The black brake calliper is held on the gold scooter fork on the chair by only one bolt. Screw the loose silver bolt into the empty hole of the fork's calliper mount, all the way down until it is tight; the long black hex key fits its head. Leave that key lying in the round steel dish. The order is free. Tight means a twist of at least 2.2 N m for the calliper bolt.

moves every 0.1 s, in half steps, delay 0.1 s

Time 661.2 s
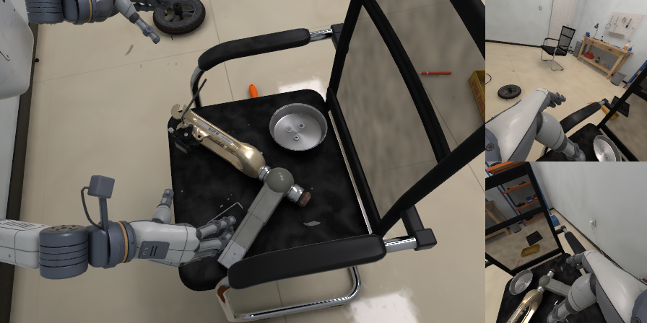C560 R469651309527563573589513456096t515488623i521606624m504606625r487607622l472604602e371636301 L444636412578561489486501401096t515512623i521394624m504394625r487393622l472396602e374643440

hold
Lm500502500
Li498500500m500519499r500511501l500502501
Li496500500m500544485r500542494l502524507
Li495500500m502555462r502563467l506554496
Lm502541456r503551448l507561468
Li498500500m502517469r502523457l505538455
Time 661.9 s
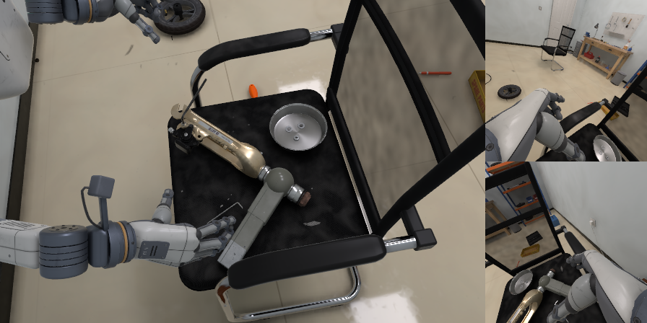C560 R469651309527563573589513456096t515488623i521606624m504606625r487607622l472604602e371636301 L444636412578561489486501401076t515512623i517395624m505448599r488450602l476438605e374643440

Ll501511465
Lm500501494l500500486
Lt500499500i500501500m500500496r500499495l500499494
L508506497504508501500t500488501i500511501e492500501
L521514489513522504500t500486501i500512501e480500503
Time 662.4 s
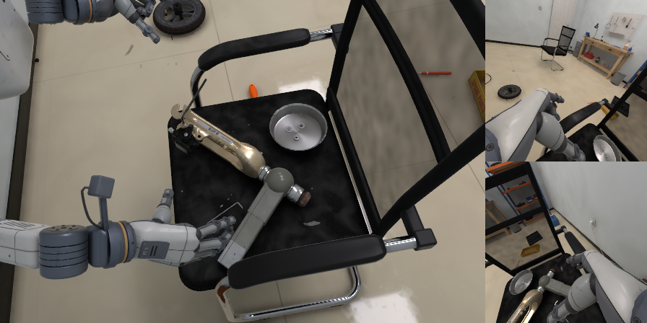C560 R469651309527563573589513456096t515488623i521606624m504606625r487607622l472604602e371636301 L445636412578562489485501401070t515511623i516396624m506456575r490460568l478461561e374643440

L530520486519530503500t500487499i500515495e477500505
L532520483521532503500t500489493i500514488e490496516
L530520484521532503500t500487485i500513483e508490527
L530518484519530503500t501489485i501510488e517486532
L532520483519530505500t501489489i501510494
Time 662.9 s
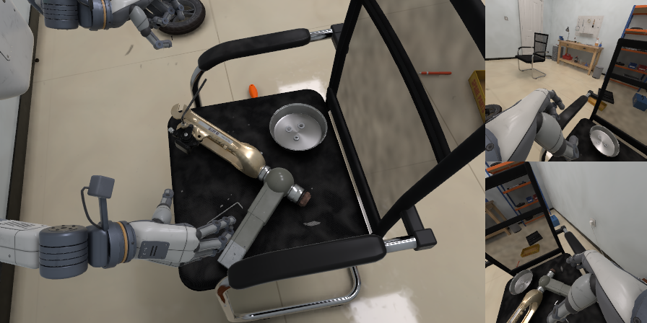C560 R469651309527563573589513456096t515488623i521606624m504606625r487607622l472604602e371636301 L452642408571567480459517411034t516487614i516421610m506456575r490460566l478461560e371642444

L532520481519532505500t501490495i501509499
L530518482519532503500i501505500
L530518482519532503500t500497499i500503500
L532518481519532503500
L532518481519530505500
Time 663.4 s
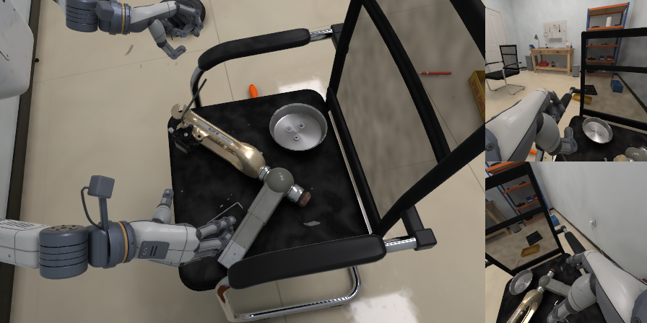C560 R469651309527563573589513456096t515488623i521606624m504606625r487607622l472604602e371636302 L461648402560575473433529431018t517476606i517431608m506456575r490460566l478461560e377638451

L532518481519530505500t500501500i500501500l501500499e534482524
L532520481519532503500t501498500i501504499m500500498r500500499l501500498e536478523
L530518482519532503500i500501500m500500499r501500500l501500500
L530518482519532505500t500497500i500503499r500500499l500500499
L532518481519532505500t500499500i500498500m500500501r500500501l500500501
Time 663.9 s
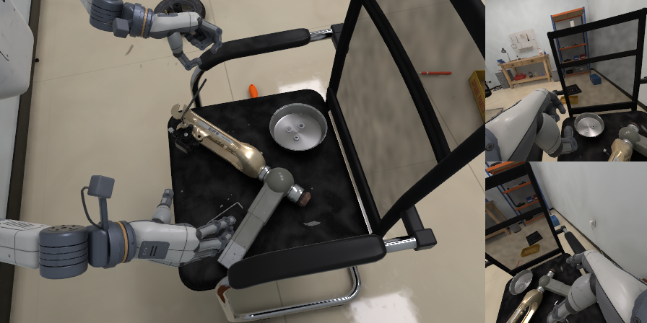C560 R469651309527563573589513456096t515488623i521606624m504606625r487607622l472604602e371636302 L469654397548583471415536460016t517475606i517433607m506456573r490460566l479461559e386633457

L531518479519530503500
L531518479519532503500
L531518479519532503500
L531518479519532503500
L531518477519532503500
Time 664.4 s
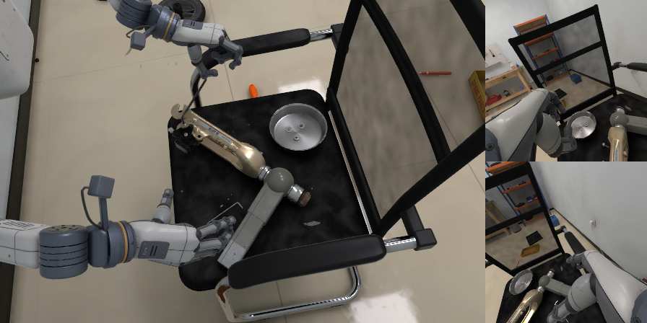C560 R469651309527563573589513456096t515488623i521606624m504606625r487607622l472604602e371636302 L477660392536590474407536494016t517474606i518432607m506456574r490460567l479461560e397628459

L531518479519530503500
L531518477519530505500
L531520477519532505500
L529520478519532503500
L529520478521532503500
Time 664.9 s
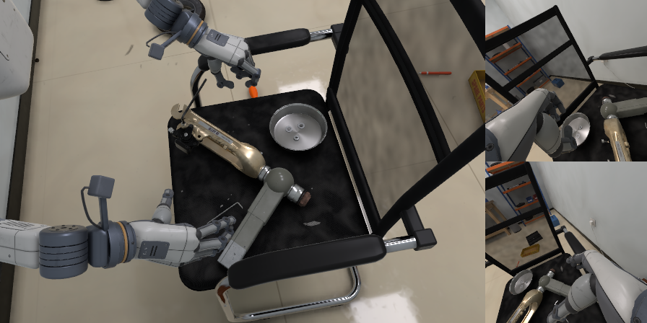C560 R469651309527563573589513456096t515488623i521606624m504606625r487607622l472604602e371636302 L485666387525595482408529528016t517474606i518432607m506456574r490460567l479461560e410620456

L531520477521532503500
L531520477519532503500e554450468
L529520478519530503500
L529518478519532503500
L527520478519532505500
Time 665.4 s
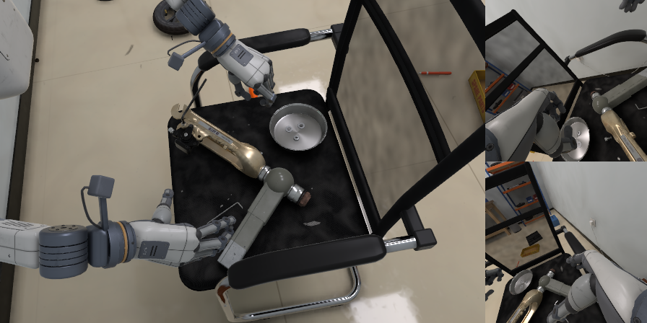C560 R469651309527563573589513456096t515488623i521606624m504606625r487607622l472604602e371636302 L493672382517598494421517559016t517474606i518432607m506456574r490460567l479461560e424608448

L522512485514522502500
L511504492
hold
hold
hold
L498502500
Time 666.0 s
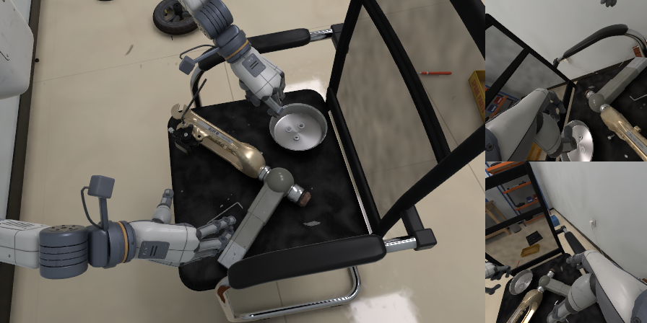C560 R469651309527563573589513456096t515488623i521606624m504606625r487607622l472604602e371636302 L497674379515599500429511570016t517474606i518432607m506456574r490460567l479461560e430601439

R500498500e501508496 L498508500e500508500
Re503514494 L500514500e500516500
Re503518492 L500520500e500522500
Re505522489 L500526500e500526500
Re506528487 L500532500e500532500
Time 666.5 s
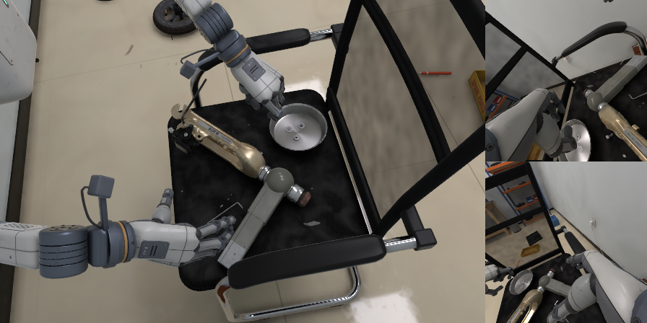C560 R469651309527563573589513456096t515488623i521606624m504606625r487607622l472604602e372640300 L497679379515599500429511569016t517474606i518432607m506456574r490460567l479461560e430606439

Re508532485 L500534500e502536500
R500498500e510532484 L500536500e500536500
Re512532484 L500538500e500538498
Re512532482 L500540500e500542498
Re512530482 L500538500e500540500
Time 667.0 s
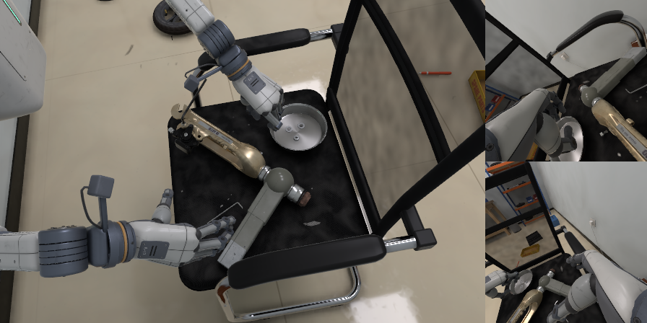C560 R469651309527563573589513456096t515488623i521606624m504606625r487607622l472604602e374647297 L497688379515599500429511569016t517474606i518432607m506456574r490460567l479461560e430614439

Re512530482 L500536500e500536500
R500502500e512526484 L500534500e502534500
Re510522486 L500528500e500528500
Re509518491 L500522500e500524498
Re507512493 L500516500e500518498
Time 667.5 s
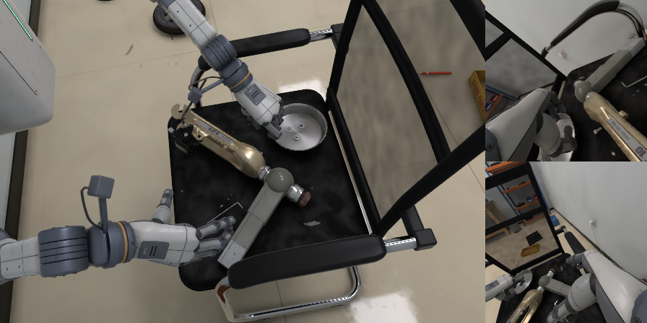C560 R469651309527563573589513456096t515488623i521606624m504606625r487607622l472604602e377655292 L497698379515599500429511570016t517474606i518432607m506456574r490460567l479461560e430625439

L500510500e500510500
hold
hold
hold
hold
L497534505
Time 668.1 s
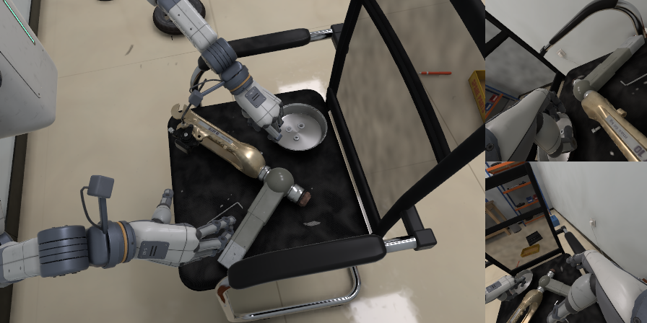C560 R469651309527563573589513456096t515488623i521606624m504606625r487607622l472604602e378656291 L497699379515599500429511569016t517474606i518432607m506456574r490460567l479461560e430626439

L495564509500502500500
L493572507
L492566501
L491556495
L493546495
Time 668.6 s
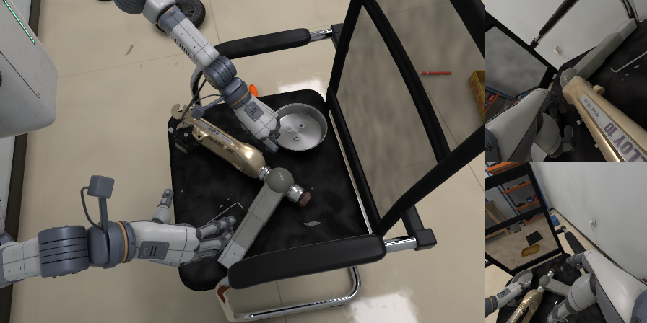C560 R469651309527563573589513456096t515488623i521606624m504606625r487607622l472604602e378656291 L495715380515599500430511570016t517474606i518432607m506456574r490460567l479461560e428634434

L497534496
L500524498
L500518500
L500516502r500500499
L500510500
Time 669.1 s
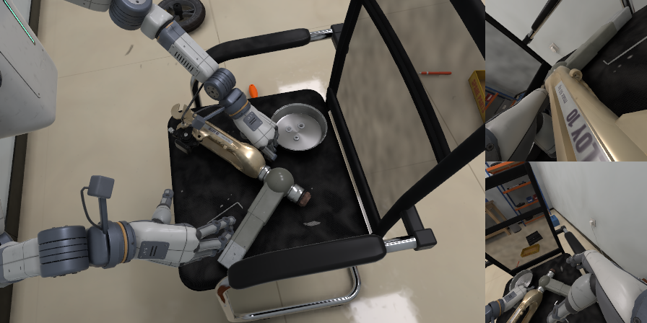C560 R469651309527563573589513456096t515488623i521606624m504606625r487607622l472604602e378656291 L495722379515599499430511571016t517474606i518432607m506456574r490460567l479461560e425640427

hold
hold
hold
L495506505501500504500t500495500i500504500
L495504505
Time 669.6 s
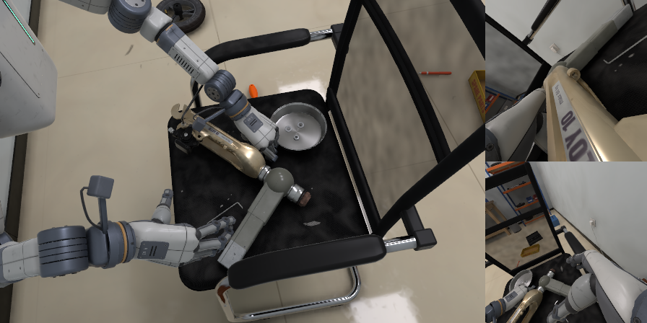C560 R469651309527563573589513456096t515488623i521606624m504606625r487607622l472604602e378656291 L495723379517599500430512571016t517474606i518432607m506456574r490460566l479461559e425641426

Li500504500
Li500504500
Lt500499500i500504500
Lt500499500i500505500l500500501
Lt500497500i500505500
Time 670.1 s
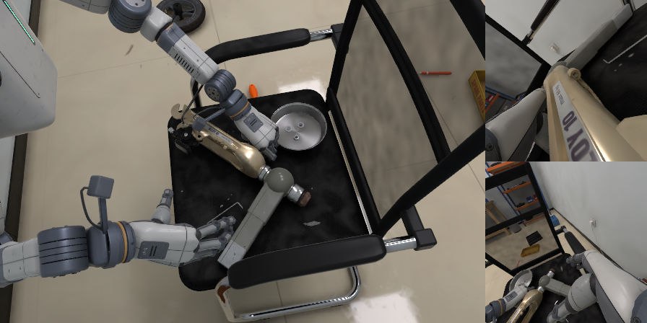C560 R469651309527563573589513456096t515488623i521606624m504606625r487607622l472604602e378656291 L495723379516599500430511571007t517469606i518438608m506456574r490460566l479461559e425640426

Lt500497500i500505500
Lt500497500i500505500
Lt500497500i500505500
Lt500497500i500505500
Lt500501499i500501499
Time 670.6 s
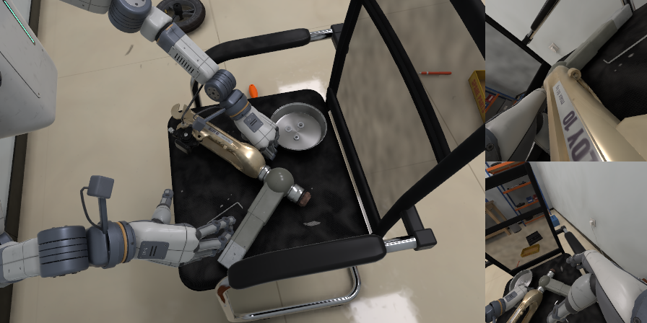C560 R469651309527563573589513456096t515488623i521606624m504606625r487607622l472604602e378656291 L495722379516599500430511571000t517465607i518444608m506456574r490460566l479461559e425640426

Lt501499498i501503497m500500498r500500499l500500499
Lt501498498m500500497r500500497l500500497
Lt501496499i501503499m500500497
Li500503499m500500497r500500497l501499498
Li500504499m500500497r500500497l501499498
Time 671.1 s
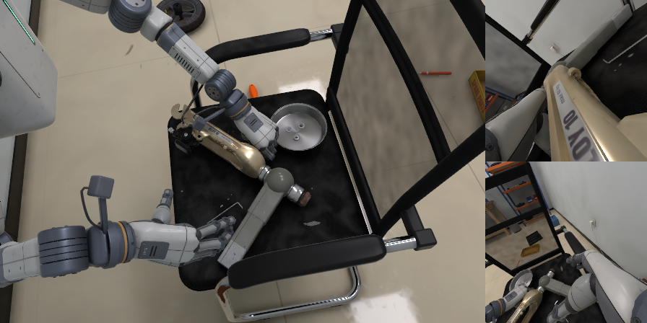C560 R469651309527563573589513456096t515488623i521606624m504606625r487607622l472604602e378656291 L495723379516599500430511571000t518465606i519445608m506456571r490460563l478461556e425640426

Lm500500497l501499498
L496502503m500500497r500500497l500499498
L496496503
L498486500m500500497r500499498l500499498
L500476500
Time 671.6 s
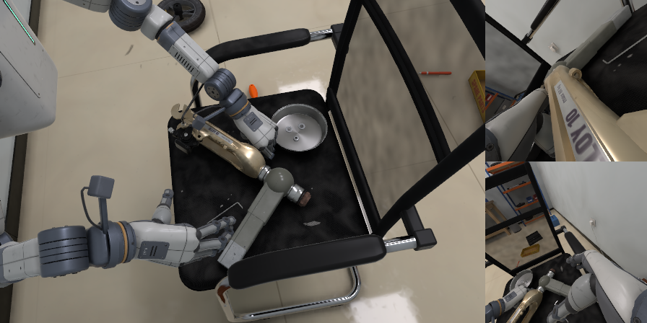C560 R469651309527563573589513456096t515488623i521606624m504606625r487607622l472604602e378656291 L495721379515599500430510571000t518465606i519446608m506456566r490460559l478459553e426639428

L500472500
L503462504m500499499r500499499
L503450504
L503440506
L503436506500502500500
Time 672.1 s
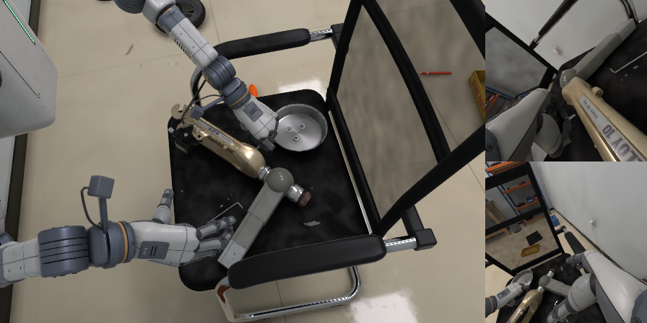C560 R469651309527563573589513456096t515488623i521606624m504606625r487607622l472604602e378656291 L495711380515599500430511570000t518465606i519446608m506455564r490458558l478459552e428634434

L494438503504502497500
L484438500511500492500
L471440496520500487500
L461440493526500482500
L456440492529500478500
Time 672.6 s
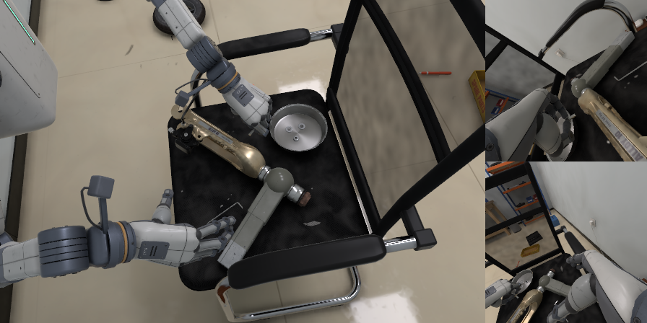C560 R469651309527563573589513456096t515488623i521606624m504606625r487607622l472604602e378656291 L491694381523597511431508572000t518465606i519446608m506455564r490458558l478459552e428627444

L456440490529500478500
L456440490529498478500
L454444490529498480500
L456458492529500480500
L462472491531500479500e517482463
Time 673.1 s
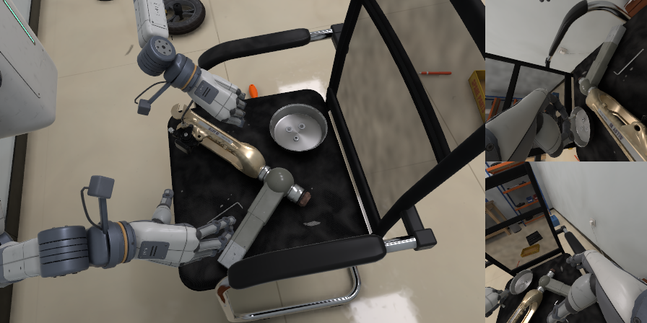C560 R469651309527563573589513456096t515488623i521606624m504606625r487607622l472604602e378656291 L480677379542583536431504573000t518465606i519446608m506455564r490458558l478459552e430622445

L469490492531498479500
L473502492529498478500
L475510493529500480500
L477512493529500480500
L477512493529498478500e499526450
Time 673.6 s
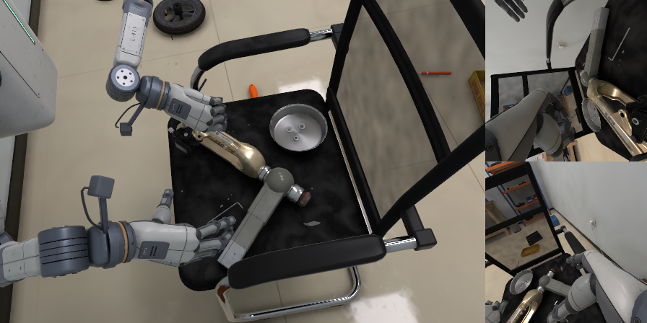C560 R469651309527563573589513456096t515488623i521606624m504606625r487607622l472604602e378656291 L473674378557560556432497573000t518465606i519446608m506455564r490458558l478459552e433622434

L477512493529498478500e492538455
L479512495529498480500e486542460
R500500500 L477512495529500480500e483542462
L477512495529500478500e480540460
L479512495529498478500e477540465
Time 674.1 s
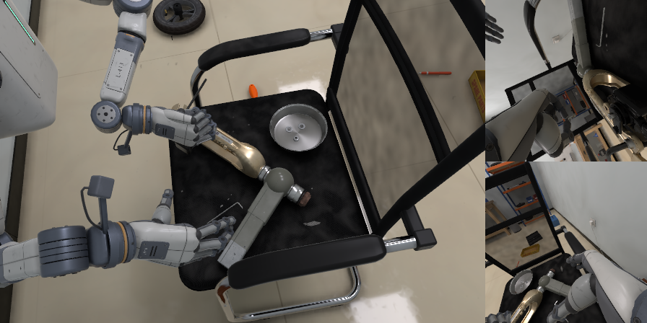C560 R469651309527563573589513456096t515488623i521606624m504606625r487607622l472604602e378656291 L467676377566529569430491571000t518465606i519446608m506455564r490458558l478459552e430631422

L479512495529498478500e475540467
L479512497529500478500e474538471
L479514497529500478500e470538474
L484516498527498480500e469538478
L488522500516498488500e472534490
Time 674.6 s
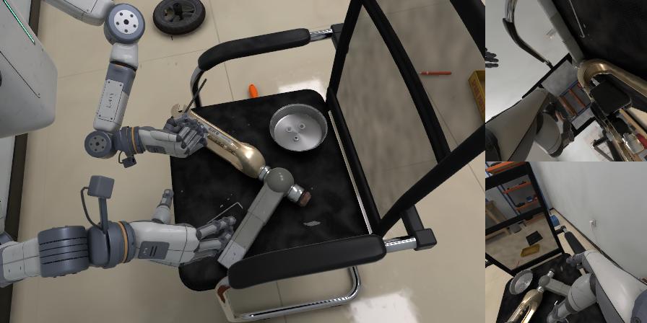C560 R469651309527563573589513456096t515488623i521606624m504606625r487607622l472604602e378656291 L461678376568495573427487567000t518465606i519446608m506455564r490458558l478459552e423642413

L492528501e474530502
L497532505e475530508
L499532504e475528508
L498520502e484516504
hold
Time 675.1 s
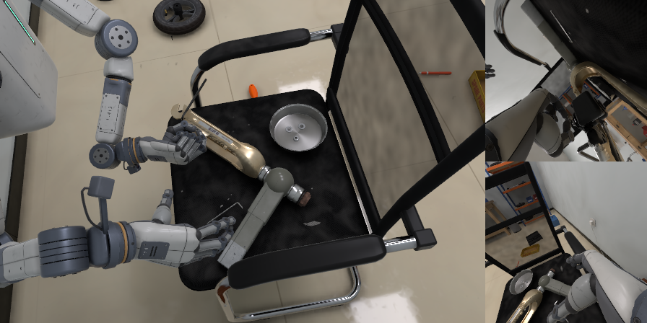C560 R469651309527563573589513456096t515488623i521606624m504606625r487607622l472604602e378656291 L459686376568489573427487567000t518465606i519446608m506455564r490458558l478459552e415651412

hold
hold
L502506502499500510500e497504510
L502510502499498518500e492510517
L500510500498498512500e490512514
L500506500499500504500e491510507
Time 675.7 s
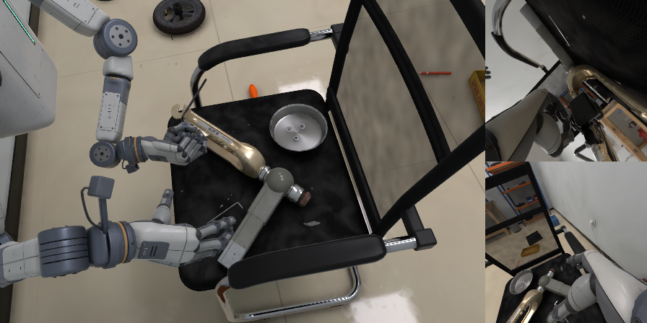C560 R469651309527563573589513456096t515488623i521606624m504606625r487607622l472604602e378656291 L460687376568494573427482566000t518465606i519446608m506455564r490458558l478459552e414652414

L500504502e491508505
L500504502e490508503
Le490508503
L502502500t499497498i501504497r499499500
Le490508503
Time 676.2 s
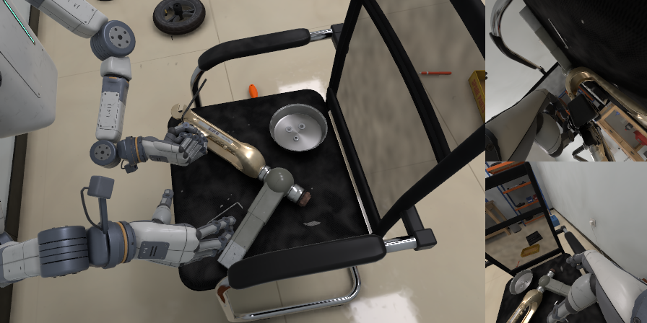C560 R469651309527563573589513456096t515488623i521606624m504606625r487607622l472604602e378656291 L460688377568496573428481566000t518465606i519446608m506455564r490458558l478459552e412655416

L500502502t500497499i501504498
L498502502i501503498m500500501e491510505
Li501504498r500500501l500501501e488510504
L498502500
L500502500e490508501
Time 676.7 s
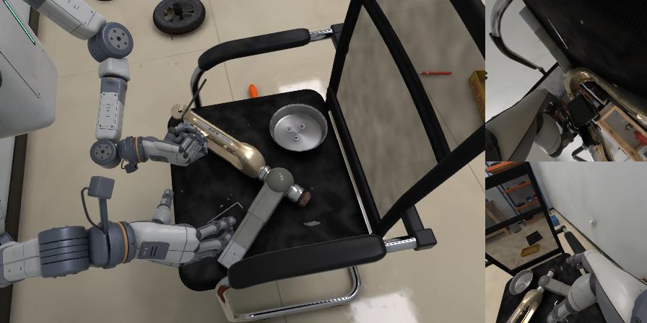C560 R469651309527563573589513456096t515488623i521606624m504606625r487607622l472604602e378656291 L460689376568496573428481566000t517465606i519445608m506455565r490458558l478459553e409657417

L500504500r500500499l501499499e486510502
L500506502e488508502
L500506502m500500499e490508501
Le490508501
hold
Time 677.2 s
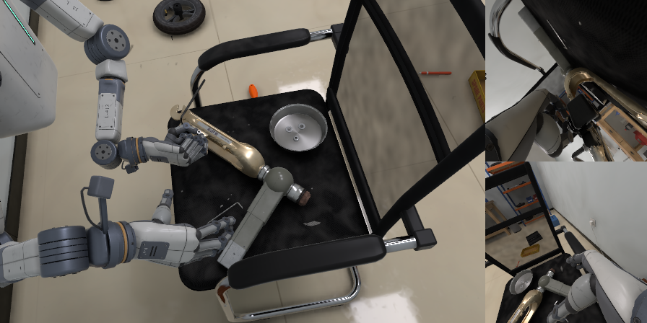C560 R469651309527563573589513456096t515488623i521606624m504606625r487607622l472604602e378656291 L460689377568496573428481566000t516465606i519446608m506455565r490458558l479459552e406659417

hold
hold
L500498500t502496498
L500494500e492504503
L500492500e488508504
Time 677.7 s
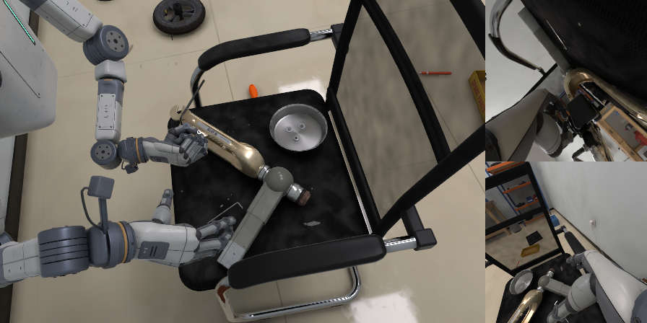C560 R469651309527563573589513456096t515488623i521606624m504606625r487607622l472604602e378656291 L460689376568496573428481567000t517465606i519446608m506455564r490458558l479458552e405660418

L500496500e490506501
hold
L500498498t501498499i500503498m500500501
Lm500501502r500500501l500501501
Lm500501503r500501502l500501502
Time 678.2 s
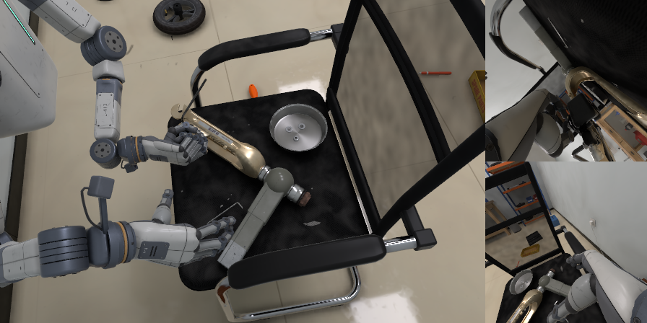C560 R469651309527563573589513456096t515488623i521606624m504606625r487607622l472604602e378656291 L460688376568496573428481566000t518465606i519446608m506455564r490458558l479458552e404660418

hold
L500500500501500496500
L500500498503500492500e489508495
L498502498505502491500
L498502498505502491500e485508496
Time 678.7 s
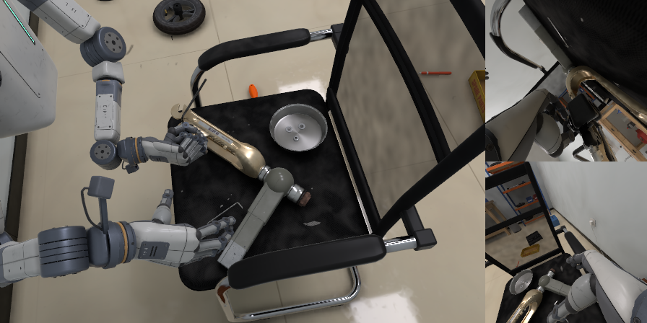C560 R469651309527563573589513456096t515488623i521606624m504606625r487607622l472604602e378656291 L460688376568493573427483566000t518465606i519446608m506456567r490459560l478460554e403661417

hold
L498502500e488506498
L500502500e488506500
Le488506500
L500502502
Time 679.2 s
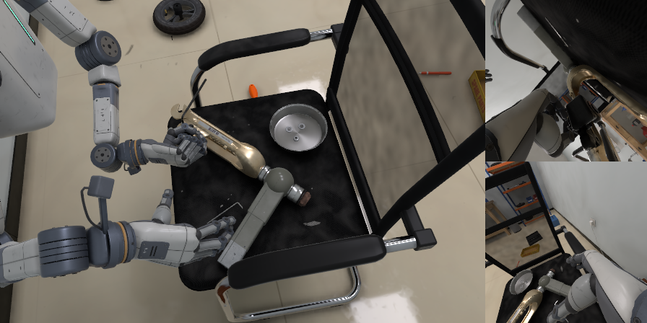C560 R469651309527563573589513456096t515488623i521606624m504606625r487607622l472604602e378656291 L459688376568489572427485567000t518465606i519446608m506456567r490459560l478460554e400663417

Le490506501
hold
L498502500e488506500
Le486506498
L500504502
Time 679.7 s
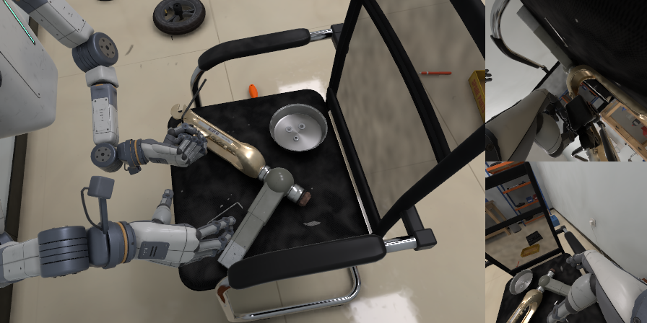C560 R469651309527563573589513456096t515488623i521606624m504606625r487607622l472604602e378656291 L459688376568489572427485567000t518465606i519445608m506456567r490459560l478460554e397664417

L500504502
L500504500
hold
hold
hold
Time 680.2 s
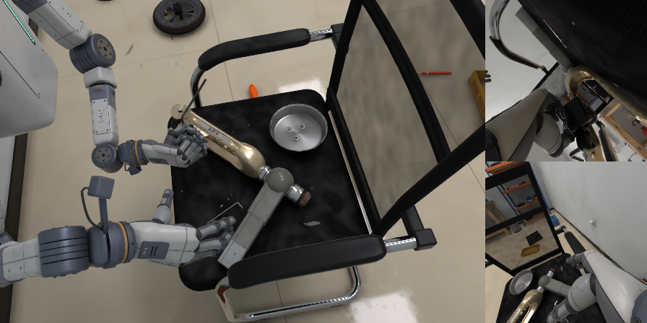C560 R469651309527563573589513456096t515488623i521606624m504606625r487607622l472604602e378656291 L459689376568489572427485567000t518465606i519445608m506456567r490459560l478460554e396665417

L500500498
L500502498
hold
hold
Lt499498499m500500501r500500501l501500501
hold
